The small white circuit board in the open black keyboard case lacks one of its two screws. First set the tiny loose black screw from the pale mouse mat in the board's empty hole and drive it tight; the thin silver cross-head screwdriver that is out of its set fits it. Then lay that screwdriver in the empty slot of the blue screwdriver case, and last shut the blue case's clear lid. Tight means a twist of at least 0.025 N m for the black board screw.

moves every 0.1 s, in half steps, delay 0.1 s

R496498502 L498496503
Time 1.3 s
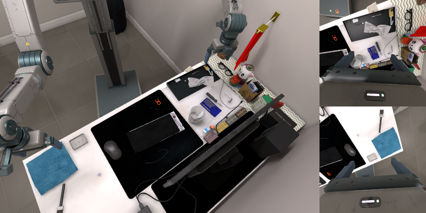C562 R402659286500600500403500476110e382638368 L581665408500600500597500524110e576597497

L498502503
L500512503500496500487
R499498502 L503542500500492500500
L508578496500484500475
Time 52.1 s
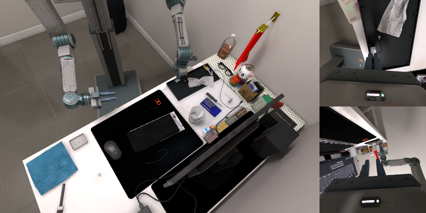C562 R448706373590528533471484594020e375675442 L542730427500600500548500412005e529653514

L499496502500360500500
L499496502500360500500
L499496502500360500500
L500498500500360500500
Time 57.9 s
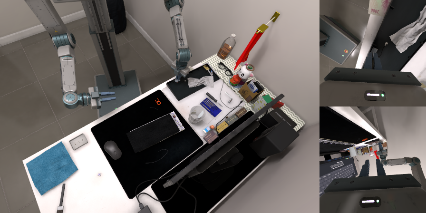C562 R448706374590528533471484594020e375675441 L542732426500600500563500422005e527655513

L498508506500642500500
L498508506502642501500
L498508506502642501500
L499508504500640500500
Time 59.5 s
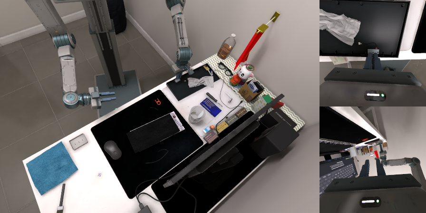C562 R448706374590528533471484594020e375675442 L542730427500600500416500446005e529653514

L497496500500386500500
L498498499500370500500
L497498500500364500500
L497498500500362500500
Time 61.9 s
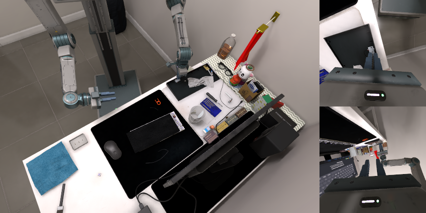C562 R448706374590528533471484594020e375675442 L542730427500600500461500592005e529653514

L498496503500364500500
L498498503500376500500
L497498500500396500500
L497498500500430500500
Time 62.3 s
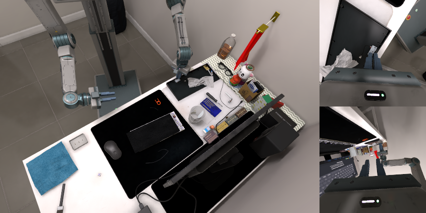C562 R448706374590528533471484594020e375675442 L542730427500600500409500541005e529653514

L497496500500462500500
hold
hold
hold
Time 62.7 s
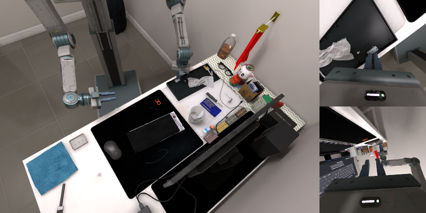C562 R448706373590528533471484594020e375675442 L542730427500600500402500519005e529653514

L499498502
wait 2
L497500500
L497504500
L497510500
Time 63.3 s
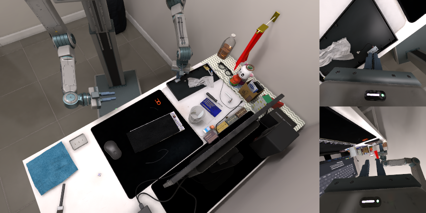C562 R448706374590528533471484594020e375675442 L542731427500600500402500519005e529653514

L497512500
L497514500
L499512502
L499508502
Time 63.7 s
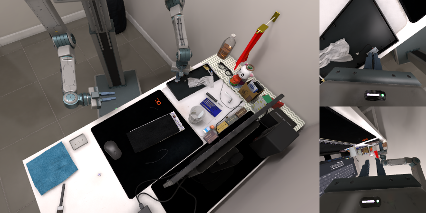C562 R448706374590528533471484594020e375675442 L542732427500600500402500519005e528654513

L499510502
hold
hold
L499510502500528500500
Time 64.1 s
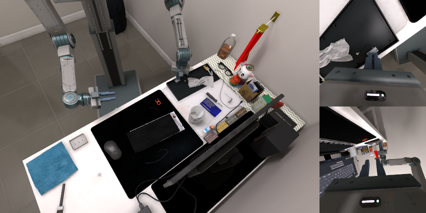C562 R448706374590528533471485594020e375675441 L542732427500600500402500519005e527655513

L499510502500558500500
L500510500500592500500
L500510500500616500500
L500510500500632500500
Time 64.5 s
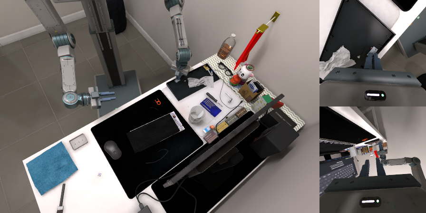C562 R448706374590528533471485594020e375675441 L542732427501600500418500558005e527655513

L500510500500638500500
L500510500500640500500
L498510499502640501500
L498510499502642501500
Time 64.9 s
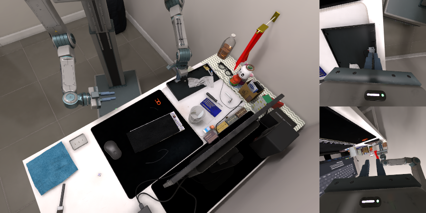C562 R448706374590528533471485594020e375675441 L542732427501600500481500598005e527655513

L497510500502642501500
L497510500499642502500
L497510500499640502500
L497510500500640500500
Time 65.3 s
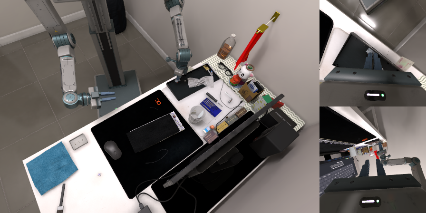C562 R448706374590528533471485594020e375675441 L542732427500600500557500582005e527655513

L496510502500640500500
L496510502500642500500
L496510502502642501500
L496510502502642501500
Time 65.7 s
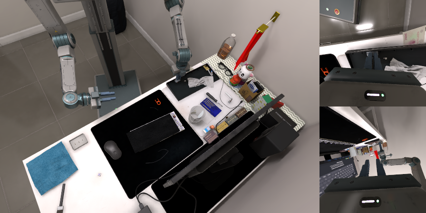C562 R448706374590528533471484594020e375675441 L542732426501600500598499518005e527655513

L496510502502640501500
L495510504500640500500
L497510505500640500500
L497510505500642500500
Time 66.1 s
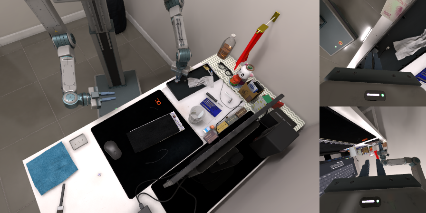C562 R448706374590528533471484594020e375675441 L542733426501600500583499444005e527655513

L497510505502642501500
L497510505502642501500
L498510506502640501500
L499510504500640500500
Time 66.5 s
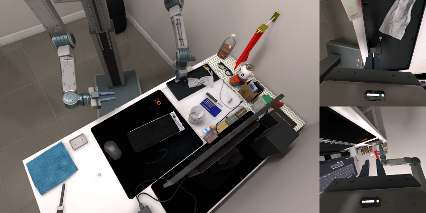C562 R448706374590528533471484594020e375675441 L542733426500600500519500402005e527655513

L499510504500640500500
L499510504500642500500
L499510504500640500500
L499510504500626500500
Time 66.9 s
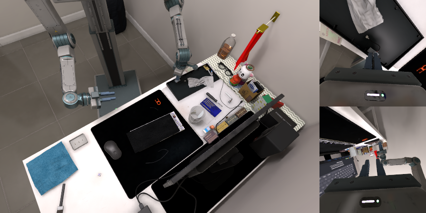C562 R448706374590528533471485594020e375675441 L542733427500600500444500417005e527655513

L500510503500606500500
L500510503500572500500
L500508503
L500500503
